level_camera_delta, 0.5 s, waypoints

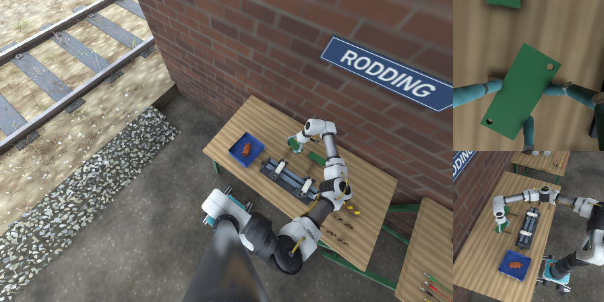R 491 1036 438, 0 100 0, -86 1 -51, 59, tips 0 -47 201, 26 15 200, -26 15 200. Base. Camera 1119, 0 93 36, 100 1 0

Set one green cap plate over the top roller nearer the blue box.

R431424421499571501485t500540492i486471491m514471491 B500500500
